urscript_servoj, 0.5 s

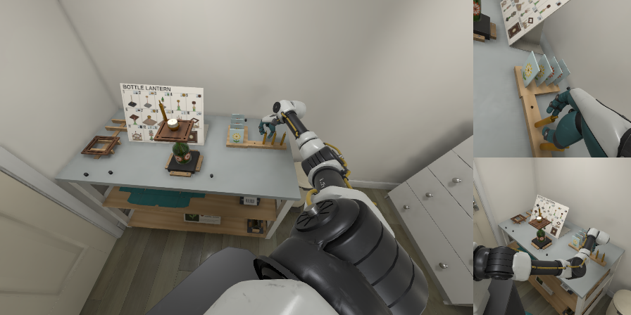R joints 27 55 59 65 -61 -29, 478 -643 814, 0 0 -100, 100 0 0, 27, tips 15 26 124, 24 68 125, 6 68 125, -10 40 66, -22 39 59. Torso joints 304. Base. Head -41 46. Camera 84 -59 1400, 47 -45 -75, -66 -75 4
servoj([0.4735, 0.9568, 1.0335, 1.1412, -1.0594, -0.5037])
rq_move(182)
set_thumb([0.015, 0.026, 0.124])
set_index([0.024, 0.068, 0.125])
set_middle([0.006, 0.068, 0.125])
set_ring([-0.010, 0.040, 0.066])
set_little([-0.022, 0.039, 0.059])
set_torso([0.304])
set_base([0.000, 0.000, 0.0000])
set_head([-0.7180, 0.8016])

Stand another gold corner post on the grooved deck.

servoj([0.4895, 0.9243, 0.9754, 1.1305, -1.0275, -0.5546])
rq_move(181)
set_thumb([0.015, 0.025, 0.124])
set_index([0.024, 0.068, 0.126])
set_ring([-0.010, 0.041, 0.065])
set_little([-0.021, 0.039, 0.059])
set_base([0.000, 0.000, -0.0002])
